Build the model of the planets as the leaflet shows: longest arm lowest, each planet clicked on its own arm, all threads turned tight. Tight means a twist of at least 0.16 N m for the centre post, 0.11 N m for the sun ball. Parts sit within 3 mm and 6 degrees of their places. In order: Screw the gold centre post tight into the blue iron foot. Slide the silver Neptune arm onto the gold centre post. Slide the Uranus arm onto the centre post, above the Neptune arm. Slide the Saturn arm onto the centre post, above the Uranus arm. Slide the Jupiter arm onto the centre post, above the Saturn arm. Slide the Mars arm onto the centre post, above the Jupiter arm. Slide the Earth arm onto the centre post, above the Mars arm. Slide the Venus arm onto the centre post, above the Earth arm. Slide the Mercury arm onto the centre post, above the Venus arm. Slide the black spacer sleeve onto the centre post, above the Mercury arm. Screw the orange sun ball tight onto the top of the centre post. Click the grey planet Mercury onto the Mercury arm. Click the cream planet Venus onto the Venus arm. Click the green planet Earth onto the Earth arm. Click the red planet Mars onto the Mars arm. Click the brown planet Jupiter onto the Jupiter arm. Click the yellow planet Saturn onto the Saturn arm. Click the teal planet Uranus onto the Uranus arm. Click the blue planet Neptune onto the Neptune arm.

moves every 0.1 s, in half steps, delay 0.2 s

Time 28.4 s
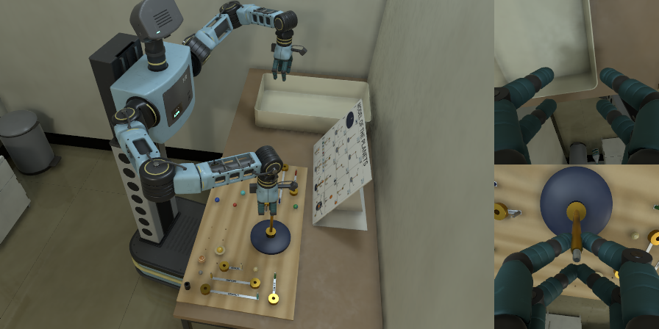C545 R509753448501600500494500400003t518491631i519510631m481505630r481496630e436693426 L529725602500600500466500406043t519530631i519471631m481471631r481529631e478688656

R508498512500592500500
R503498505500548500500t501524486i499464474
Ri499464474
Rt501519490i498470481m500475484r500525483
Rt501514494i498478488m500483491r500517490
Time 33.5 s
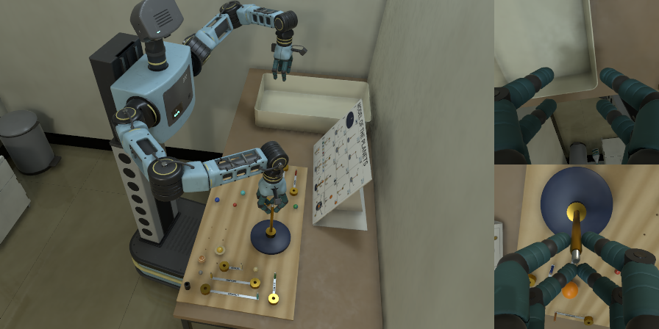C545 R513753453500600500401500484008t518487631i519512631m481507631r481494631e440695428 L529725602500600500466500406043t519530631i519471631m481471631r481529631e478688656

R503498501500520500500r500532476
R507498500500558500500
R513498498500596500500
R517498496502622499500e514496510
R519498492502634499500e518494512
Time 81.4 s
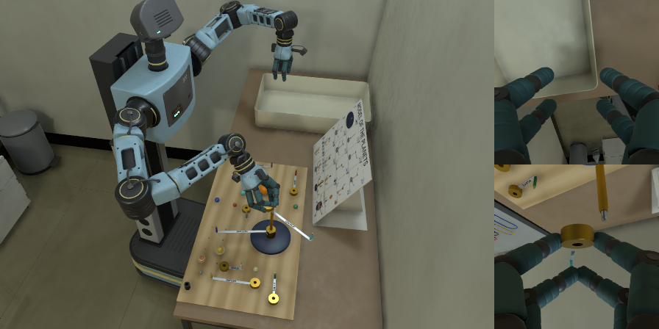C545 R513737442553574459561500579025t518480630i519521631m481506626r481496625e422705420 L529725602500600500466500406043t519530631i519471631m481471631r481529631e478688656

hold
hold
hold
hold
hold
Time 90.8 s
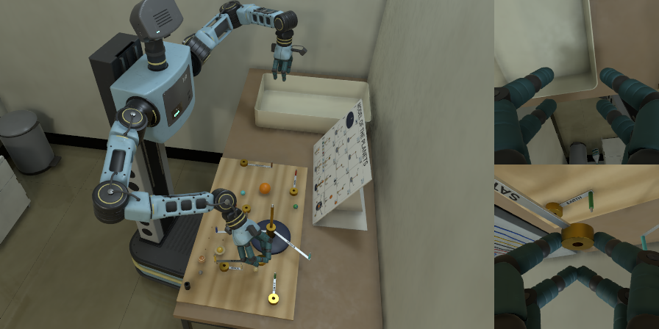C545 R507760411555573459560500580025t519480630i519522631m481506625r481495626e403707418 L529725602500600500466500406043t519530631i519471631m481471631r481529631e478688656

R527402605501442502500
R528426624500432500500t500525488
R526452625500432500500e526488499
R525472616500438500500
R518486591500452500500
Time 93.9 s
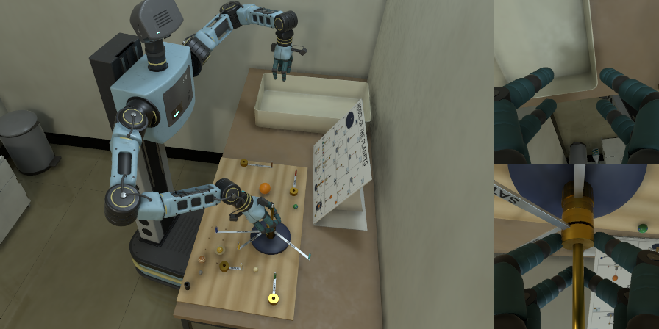C545 R516769448567574503495500600025t518481630i519522631m481505625r481495625e410711419 L529725602500600500466500406043t519530631i519471631m481471631r481529631e478689656

Ri500480492m500499499r500501499
Rt500508498i500485495m500499500
Rt500503499i500495499r500501500
Rt500500499i500501500m500500499r500500499
Rt500498499i500503500m500502500r500498500
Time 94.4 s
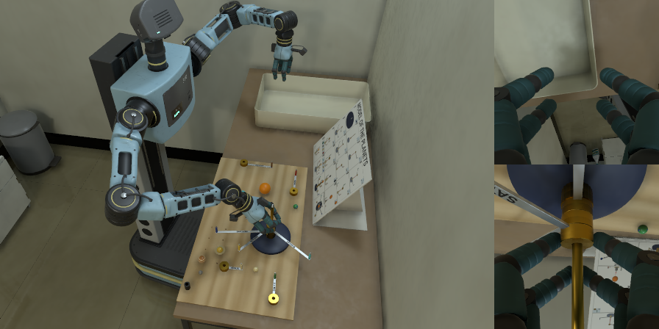C545 R516769448567574503495500600026t518479631i519522630m481507626r481493626e410711419 L529725602500600500466500406043t519530631i519471631m481471631r481529631e478689656

Rt500496499i500505500m500504500r500496500
Rt500491500i500509500m500516503r500484503
Rt500493501i500507500m500518504r500482504
Rt500496501i500502500m500516504r500484504
Rm500510502r500490502
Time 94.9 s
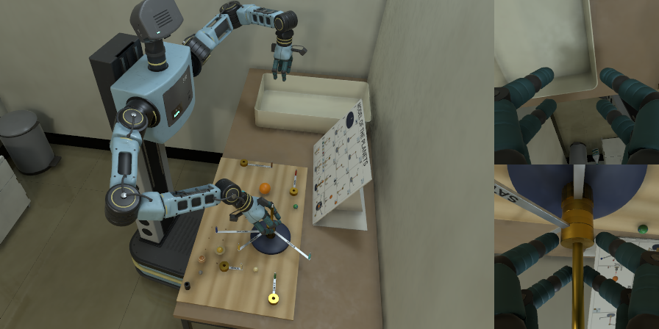C545 R516769448567574503495500600037t519474630i519527631m481512627r481488627e410711419 L529725602500600500466500406043t519530631i519471631m481471631r481529631e478689656

Rm500506501r500494501
Rm500503501r500497501
hold
R494498499
R484494498
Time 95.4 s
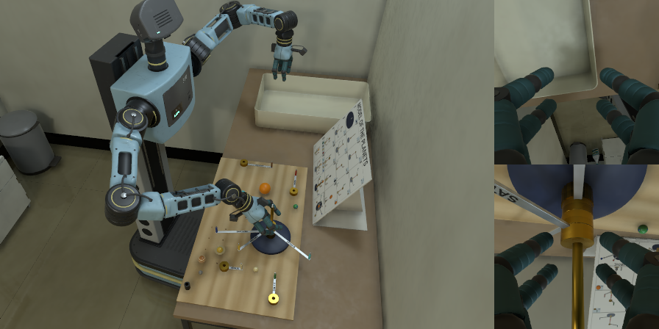C545 R516769448567574503495500600043t519470631i519530631m481529631r481471631e410711419 L529725602500600500466500406043t519530631i519471631m481471631r481529631e478689656

R468486500
R448478506500498500500
R431476520500494500500
R422482552499486503500
R423494586501476504500
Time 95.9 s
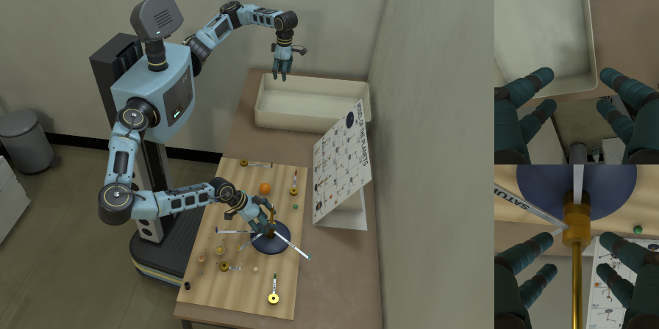C545 R511767448567574503495500600043t519470631i519530631m481529631r481471631e406709418 L529725602500600500466500406043t519530631i519471631m481471631r481529631e478689656

R437508617501466504500
R451518634501460504500
R465524644501456502500e543524503
R471526647502456499500e557532505
R477524648502458499500e572538510
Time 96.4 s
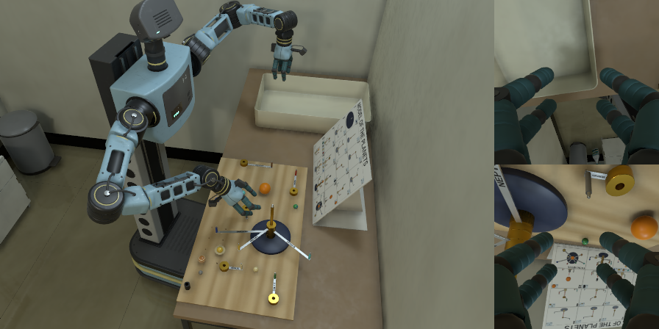C545 R497767469564575516475501597043t519470631i519530631m481529631r481471631e399708418 L529725602500600500466500406043t519530631i519471631m481471631r481529631e478688656

R478522647502462499500e583548519
R481520648502466499500e590554526
R481522648502468499500
R481522648502468499500
R482522645502470499500
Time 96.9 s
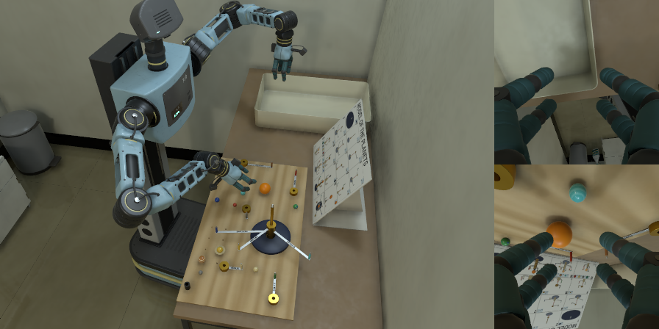C545 R493773501557575534448500586043t519470631i519530631m481529631r481471631e415717421 L529725602500600500466500406043t519530631i519471631m481471631r481529631e478688656

R484522634500472500500
R487520617500476500500
R493518587500484500500
R495514557502490499500
R497508528
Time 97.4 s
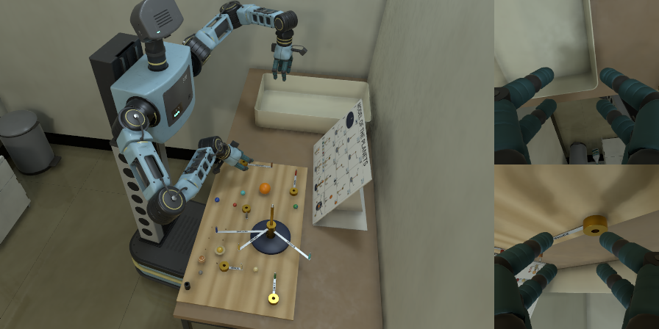C545 R490778531549575545432500573043t519470631i519530631m481529631r481471631e434730433 L529725603500600500466500406043t519530631i519471631m481471631r481529631e478688656

hold
hold
hold
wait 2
R498500497
R497500495
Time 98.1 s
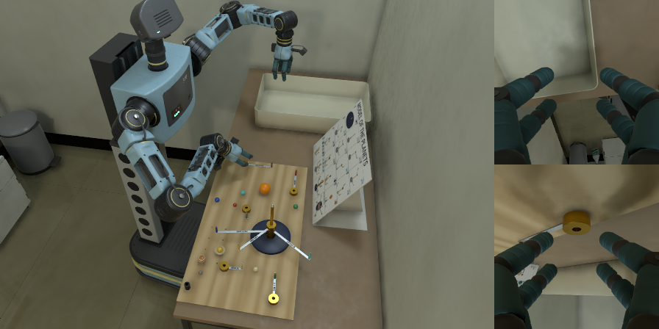C545 R489779536548574547430500571043t519470631i519530631m481529631r481471631e439733438 L529725603500600500466500406043t519530631i519471631m481471631r481529631e478689656

hold
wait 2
R501504504
R504508507
R509518513
R513526515
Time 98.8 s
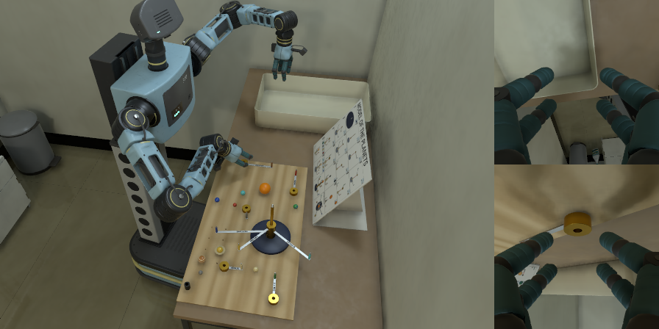C545 R489779536548574547430500571043t519470631i519530631m481529631r481471631e438733438 L529725603500600500466500406043t519530631i519471631m481471631r481529631e478689656

R513526515
R508520509498500501500
R503510505
hold
hold
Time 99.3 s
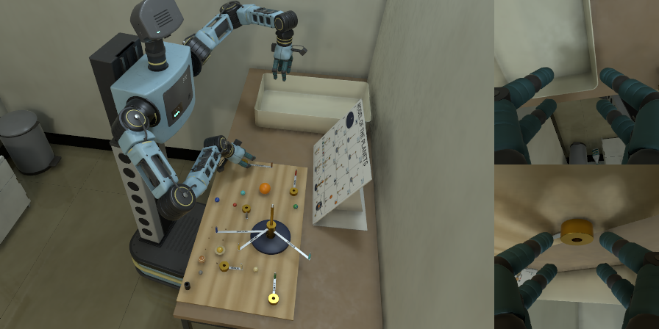C545 R492784539548574547430500571043t519470631i519530631m481529631r481471631e440735441 L529725603500600500466500406043t519530631i519471631m481471631r481529631e478689656

hold
Rt500506500i500494500m500494500r500506500
Rt500512500i500488500m500488500r500512500
Rt500512500i500488500m500488500r500512500
Rt500508500
R497500499t500507497i500489496m500490496r500510496
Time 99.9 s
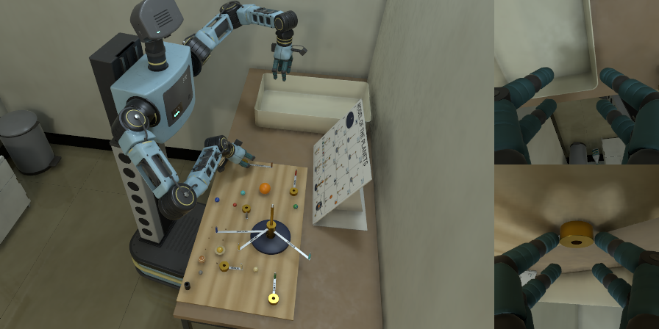C545 R492785539547575547430500571029t519478631i519523631m481522631r481478631e441736442 L529725603500600500466500406043t519530631i519471631m481471631r481529631e478689656

Rt500515493i500476489m500480490r500519490
R499498498t500521490i500467483m500474485r500526485
R500490493t500520491m500480489r500520489
R500476483502504499500t500523491i500466483m500483491r500517491
R506458462502510499500t500522491
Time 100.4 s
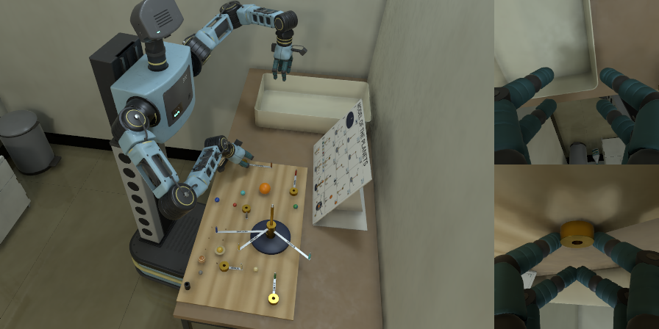C545 R492785539547575547430500571025t519480630i519521631m481505625r481494625e441736442 L529725603500600500466500406043t519530631i519471631m481471631r481529631e478689656

R514442438500518500500
R521430413500524500500
R523422398500528500500
R525418387500530500500
R527416383500532500500
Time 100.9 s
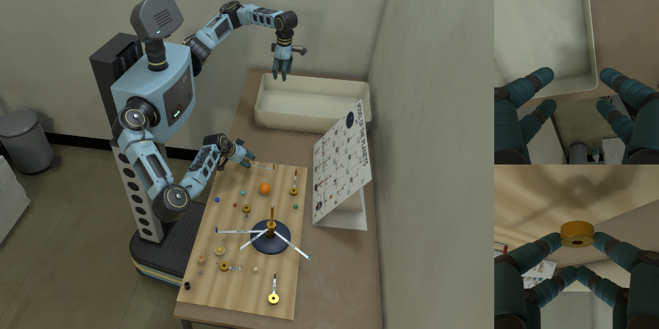C545 R495774528552575542438500578025t519480630i519521631m481505626r481494626e438730436 L529725603500600500466500406043t519530631i519471631m481471631r481529631e478689656

R528418380500534500500
R529418382500534500500
R528420380500534500500e448438465
R529420382500534500500
R531418381500534500500
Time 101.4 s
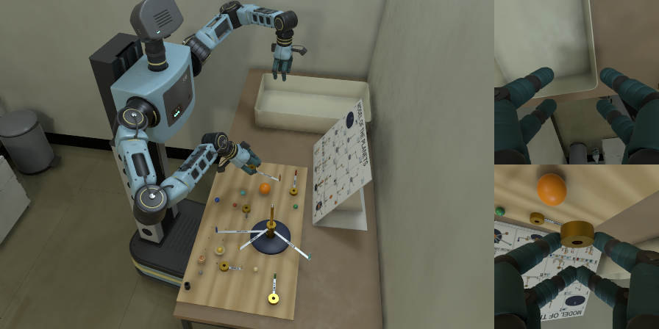C545 R502757502560575528458499591025t519480630i519521631m481505626r481494626e426718424 L529725602500600500466500406043t519530631i519471631m481471631r481529631e478689656

R531420381500534500500
R532420379499534498500
R534424378499534498500
R536436374499536498500
R537454372499536498500
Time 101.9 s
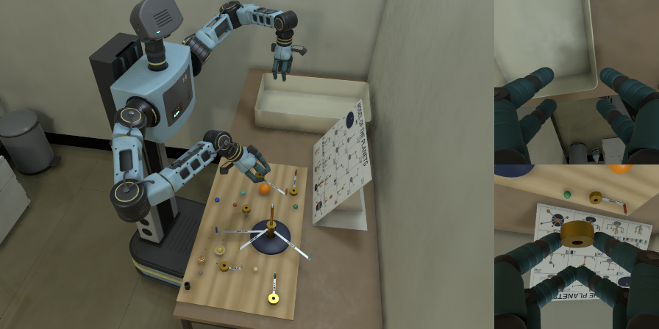C545 R509740476565575513482499598025t519480630i519521631m481505626r481494626e416707419 L529725602500600500466500406043t519530631i519471631m481471631r481529631e478688656

R533482381499534498500
R529508396500528500500
R520524429500520500500
R510528457
R502520482
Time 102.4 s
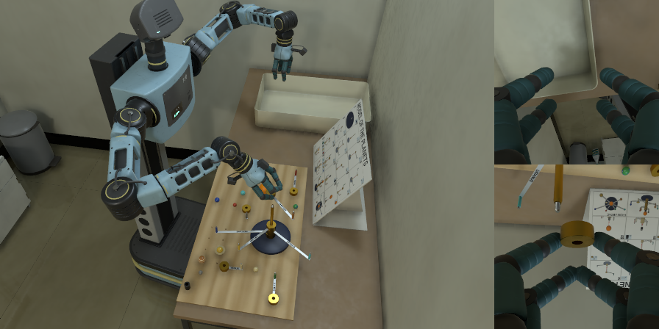C545 R516734451567575497505499600025t519480630i519521631m481505626r481494626e412704418 L529725602500600500466500406043t519530631i519471631m481471631r481529631e478688656

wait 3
R498500501
hold
hold
R498500504
hold
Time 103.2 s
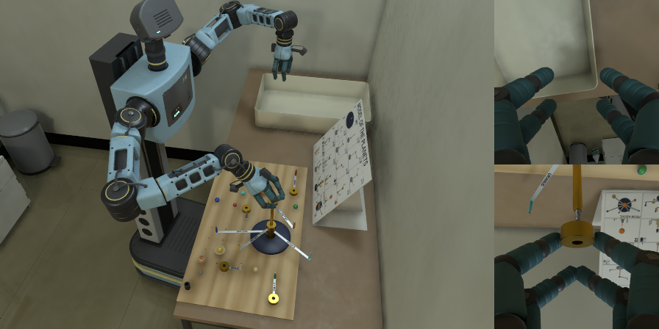C545 R517738447567574495508499600025t519480630i519521631m481505626r481494626e411705418 L529725602500600500466500406043t519530631i519471631m481471631r481529631e478688656

hold
R498498501
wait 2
R497506499i500465482
R494516499
R494524499
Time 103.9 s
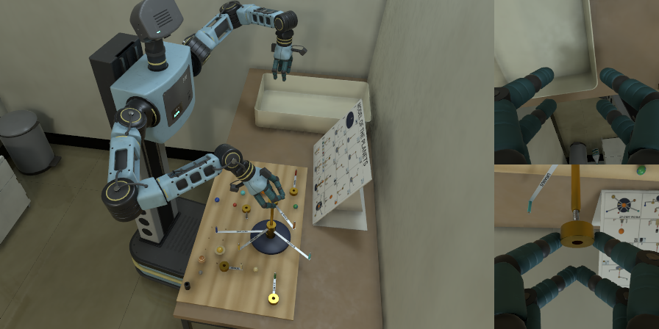C545 R518738448567574495508499600025t519480630i519521631m481505626r481494626e412705418 L529725602500600500466500406043t519530631i519471631m481471631r481529631e478688656

R494530499
R497536499
R497550499500502500500
R500572500e504514502
R497592499
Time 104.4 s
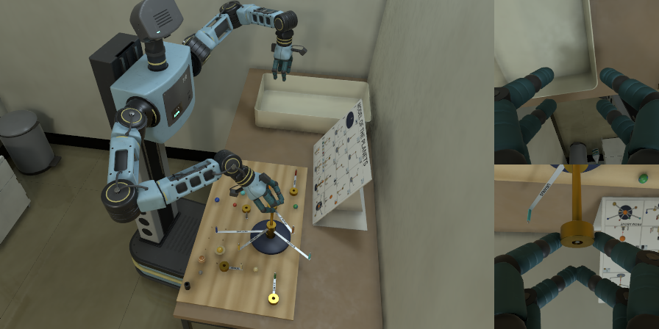C545 R517744447567574495508499600025t519480630i519521631m481505626r481494626e411706418 L529725602500600500466500406043t519530631i519471631m481471631r481529631e478688656

R497592499
R496582501
R497560499
R497538499
hold
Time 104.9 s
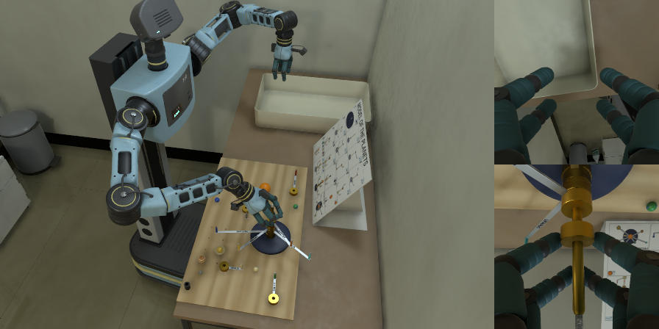C545 R517762447566574494509499600025t519480630i519521631m481505626r481494626e411711419 L529725602500600500466500406043t519530631i519471631m481471631r481529631e478688656

hold
hold
R498500501
hold
Rt500516494i500473488m500487493r500513493
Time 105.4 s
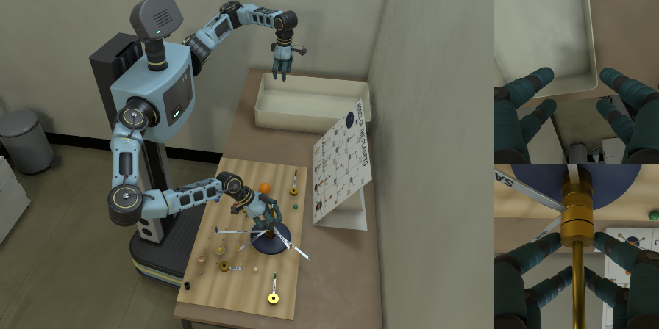C545 R517766447567574494509499600025t519480630i519521631m481505626r481494626e411712419 L529725602500600500466500406043t519530631i519471631m481471631r481529631e478688656

Rt500506499i500490497m500496498r500504498
Rt500499500i500501500m500501500r500499500
R497498499t500497500i500503500m500503500r500497500
Rt500495500i500505500m500505500r500495500
Rt500490500i500509500m500517503r500484503
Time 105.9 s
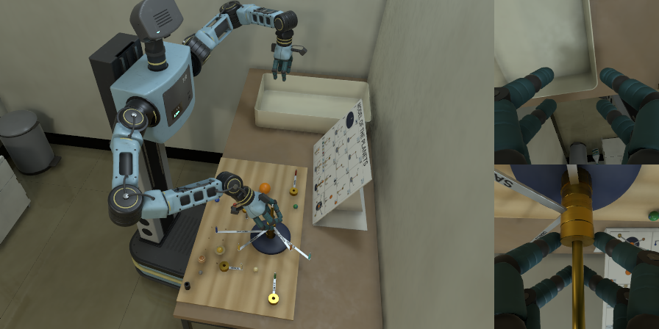C545 R517766447567574494509499600029t519478631i519523631m481507627r481493627e412712419 L529725602500600500466500406043t519530631i519471631m481471631r481529631e478688656

Rt500493500m500518504r500482504
Rt500497500i500503500m500516503r500484503
Rm500510502r500490502
Ri500498500
Rm500503501r500497501
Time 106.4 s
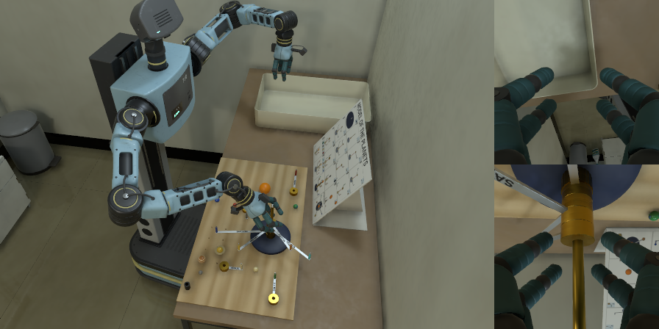C545 R517766447567574494509499600045t519470631i519531631m481525630r481475630e411712419 L529725602500600500466500406043t519530631i519471631m481471631r481529631e478688656

Ri500499500
R496498501
R482492502m500501500
R466486503
R443476512499498498500
R430472525499494498500
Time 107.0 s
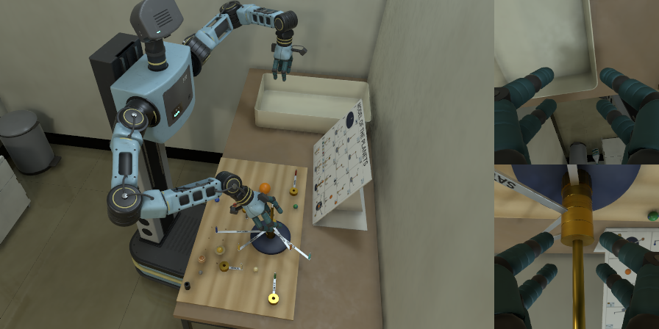C545 R516765447567574494509499600043t519471631i519530631m481529631r481471631e411712419 L529725602500600500466500406043t519530631i519471631m481471631r481529631e478688656

R434480556501484497500
R452496586501474497500
R491516612501464497500
R530530624501460497500
R569540620499458498500e611548522
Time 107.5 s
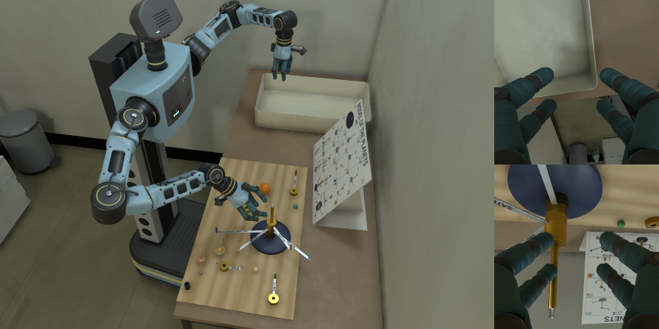C545 R504762458568573501499500600043t519471631i519530631m481529631r481471631e402708418 L529725602500600500466500406043t519530631i519471631m481471631r481529631e478688656

R592544612500460500500
R604544604498462501500
R603546599499464503500
R596546592498466501500
R585542580498472501500
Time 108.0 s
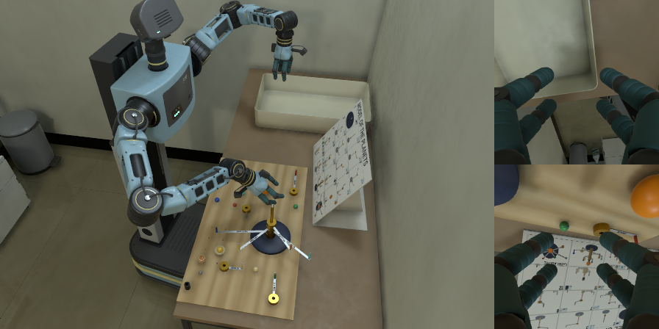C545 R520771483565574520470500595043t519471631i519530631m481529631r481471631e423718423 L529725602500600500466500406043t519530631i519471631m481471631r481529631e478688656

R563534559500480500500
R543524539500488500500
R521514517
hold
R500500500
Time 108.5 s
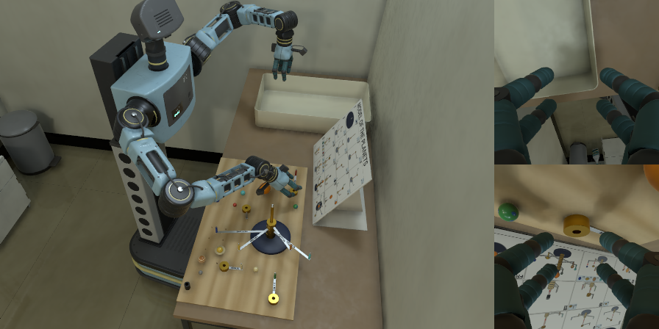C545 R536779497559575530454500589043t519471631i519530631m481529631r481471631e442723435 L529725603500600500466500406043t519530631i519471631m481471631r481529631e478689656

hold
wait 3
R498498497
hold
hold
hold
